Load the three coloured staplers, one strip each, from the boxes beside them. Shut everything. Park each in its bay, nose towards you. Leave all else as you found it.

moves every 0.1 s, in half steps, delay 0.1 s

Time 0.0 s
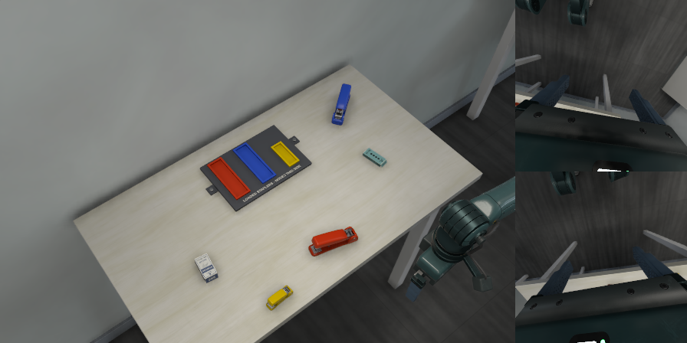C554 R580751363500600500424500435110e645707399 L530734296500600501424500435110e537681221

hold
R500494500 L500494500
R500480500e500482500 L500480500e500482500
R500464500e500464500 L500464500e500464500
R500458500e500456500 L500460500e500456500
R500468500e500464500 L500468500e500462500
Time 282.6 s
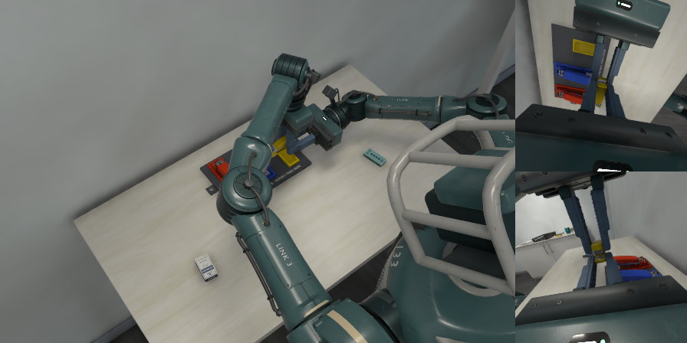C554 R509750446419500441441500581018e622730452 L511744448501600501559500419017e489693376

hold
hold
L500500500501500498507
hold
hold
L502502501
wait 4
R498498499500500500517
hold
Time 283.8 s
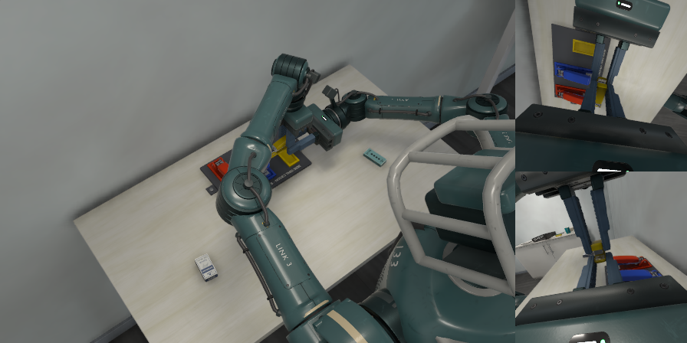C554 R509749445419500441441500581021e622730452 L511744448501600501559500419017e489693376

hold
R500500500
hold
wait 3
B500500495
B500500481
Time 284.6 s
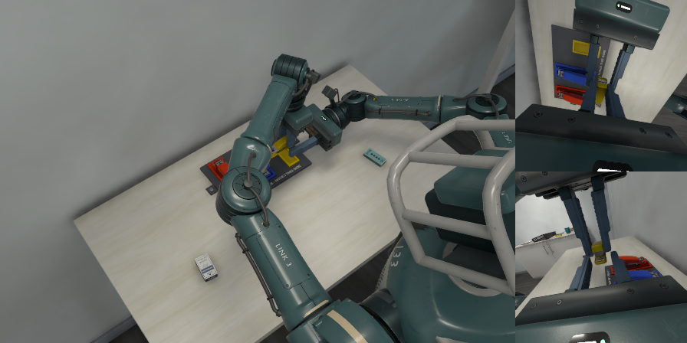C554 R509749446419500442442500581035e622730452 L511744449501600501559500419017e489693376

B500500464
L502502501 B500500454
B500500458
B500500474
hold
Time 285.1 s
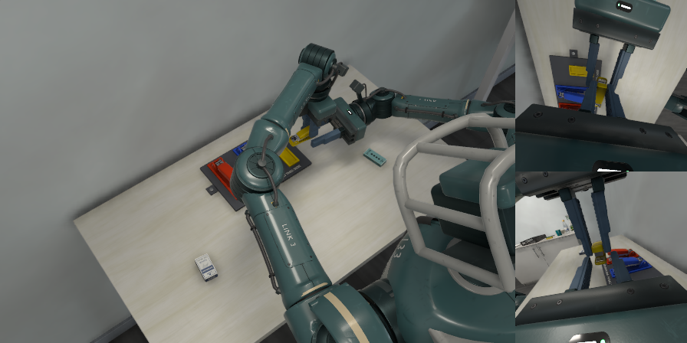C554 R525749454412500453453500588035e637730446 L527744457501600501548500412017e495693388

hold
hold
hold
R504500502
R525500513
R553500529
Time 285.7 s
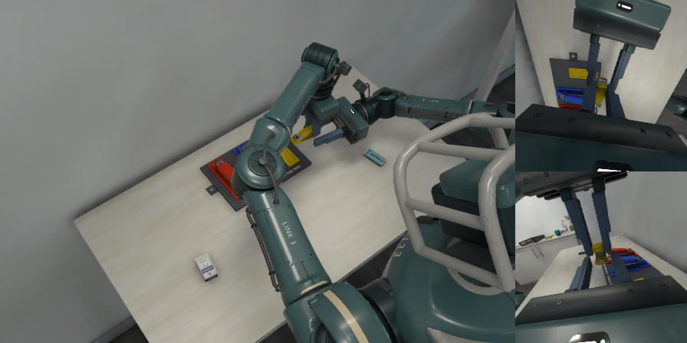C554 R525749454412500452452500588035e638730446 L526744457502600501548500412017e495693388

R582500545
R601500553 L499500502500504500500
R610500558e549484490 L492506502500520500500
R608500557e539484492 L485512506500540500500
R590500547 L479516509499556502500
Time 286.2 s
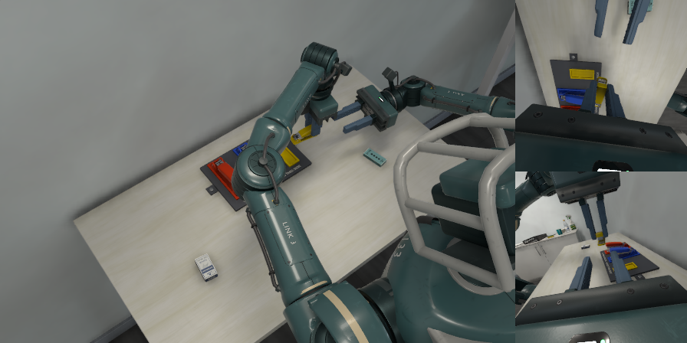C554 R548749467412500453453500588035e650727443 L526745457502600501539500408017e494694388

R569500536 L475518512499564502500
R537500520 L475518512499566502500
R512500507 L476516510500562500500
L482514508500550500500
L485510507500540500500
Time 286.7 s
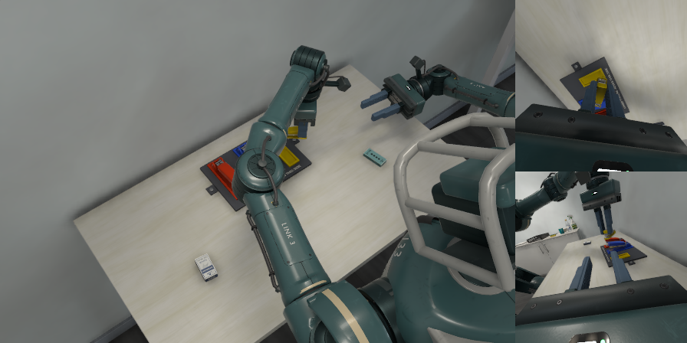C554 R560749473412500452452500588035e653726443 L520750460501600500485501401017e494697388

L485512507500546500500
L482516508500556500500
L479516509499558502500
L481514510499552502500
L485514507499546502500
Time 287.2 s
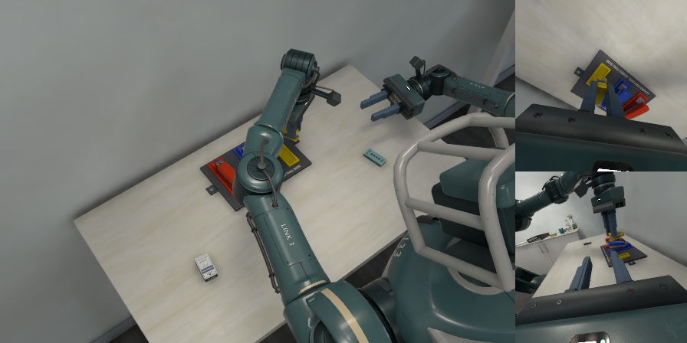C554 R560749473412500452452500588035e653726443 L515753462500600500444500417017e495700389

L485520506500540500500
L488536505500534500500
L490552506500528500500
L495554504500516500500
L499546502
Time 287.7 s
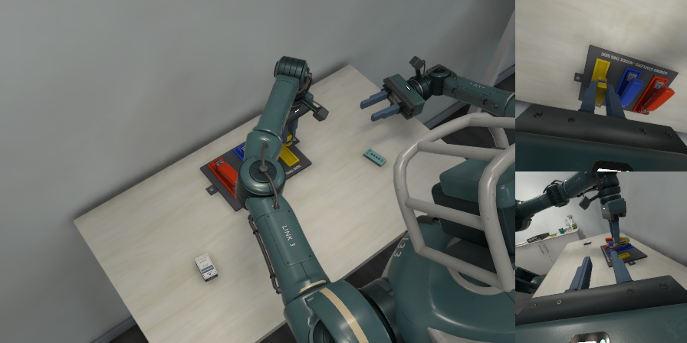C554 R560749473412500452452500588035e653726443 L511763463500600500421500439017e496706390

L501530498
L500518500500500500500
hold
L500502500
hold
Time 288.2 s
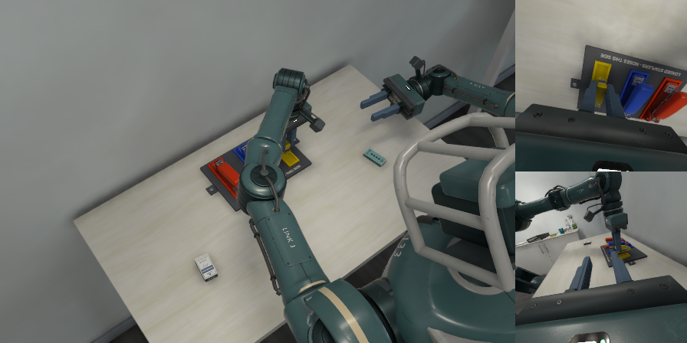C554 R560749473412500452452500588035e653726443 L511768463500600500420500440017e496708390

hold
L500500500
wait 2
L508510493
L517520486
L517524486
L509520491
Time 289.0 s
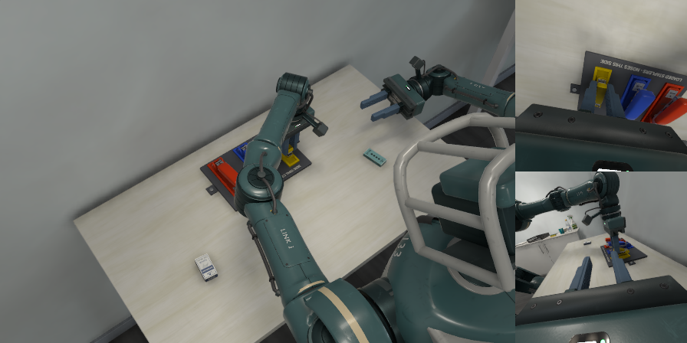C554 R560749473412500452452500588035e653726443 L514772461500600500420500440017e494709389

L505518496
L501516498
hold
hold
hold
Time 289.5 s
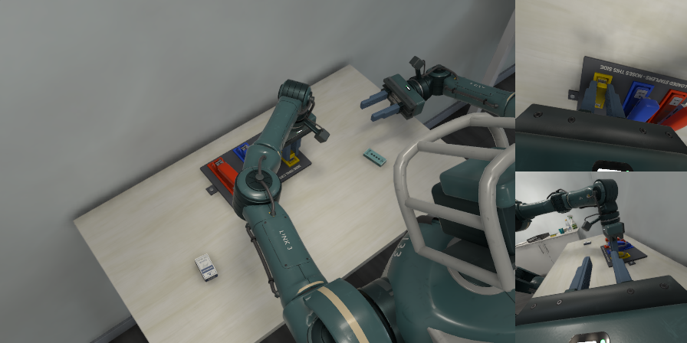C554 R560749473412500452452500588035e653726443 L514775461500600500420500439017e494711389

L502502501500502500515
hold
hold
hold
hold
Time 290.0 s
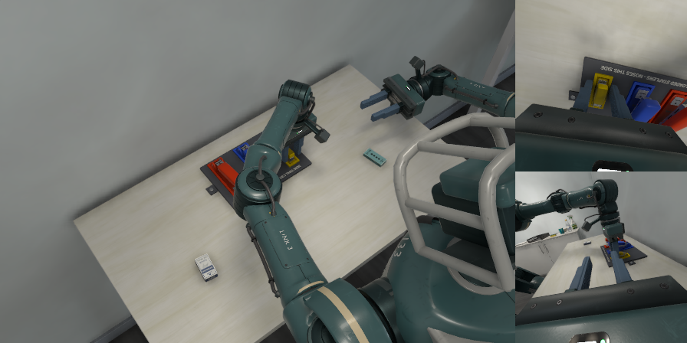C554 R560749473412500452452500588035e653726443 L515775461500600500420500440032e494711389

hold
L498476499
L498450499
L500434500
L501436498
L497450496500498500500
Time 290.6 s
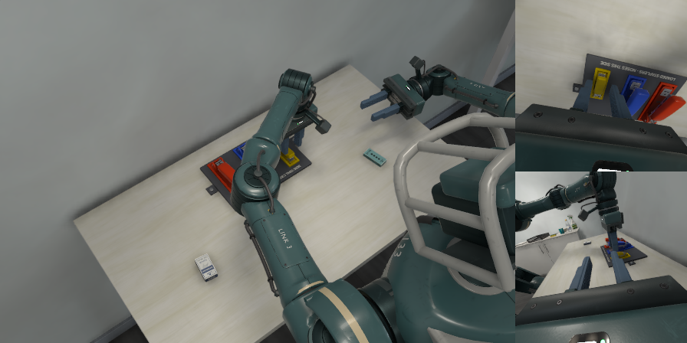C554 R560749473412500452452500588035e653726443 L515763461500600500420500440032e493705389

L495466488500496500528
L482476465498488499500
L468476437500478500500
L457476413500472500500
L453478399500468500500
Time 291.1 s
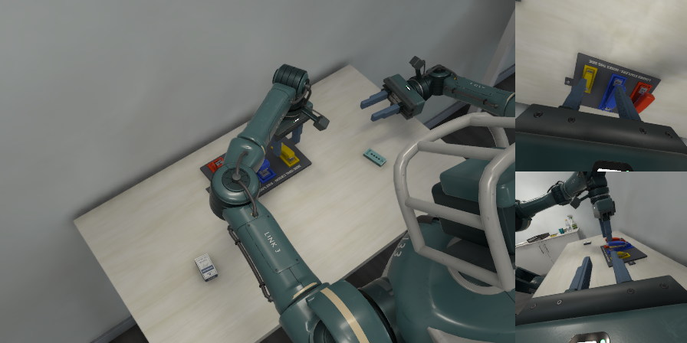C554 R560749473412500452452500588035e653726443 L509755449500600501429500430060e479700380

L449480393498464499500
L449478390498464499500
L449478390498464499500e427480403
L450478391500464500500
L449478393498466499500
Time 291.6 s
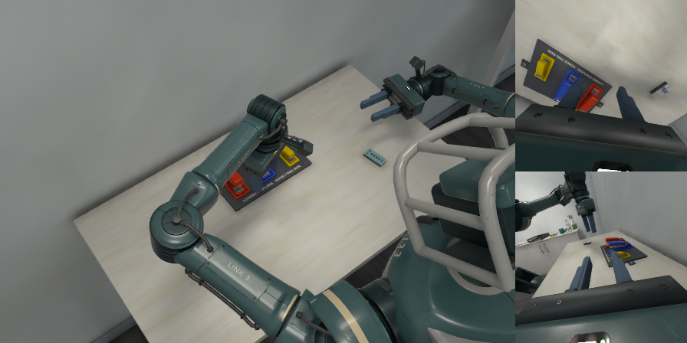C554 R560749473412500452452500588035e653726443 L496750421500600501454501411060e458695356

L452478396498468499500
L460482414497472501500
L472488439497480501500
L483494464498488499500
L490496481500492500500
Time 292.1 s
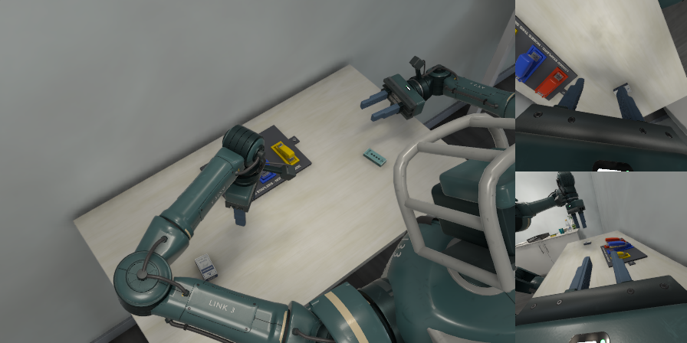C554 R560749473412500452452500588035e653726443 L487746402500600500474500403060e450695336

L496498491
hold
hold
hold
hold
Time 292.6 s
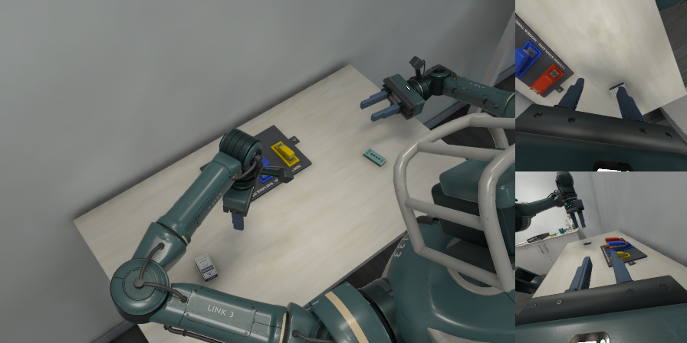C554 R560749473412500452452500588035e653726443 L486745401500600500476500403060e450695335

hold
hold
hold
hold
hold
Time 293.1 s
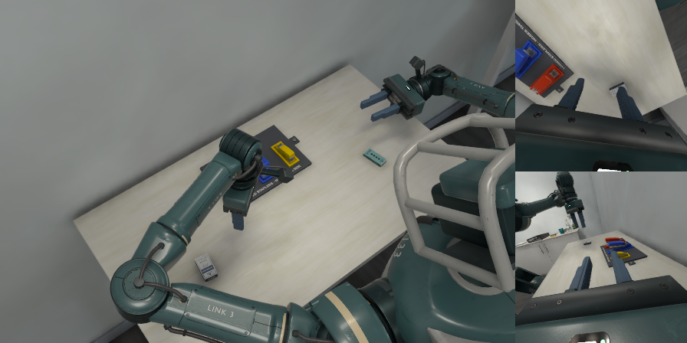C554 R560749473412500452452500588035e653726443 L486745401500600500476500403060e450695335

done
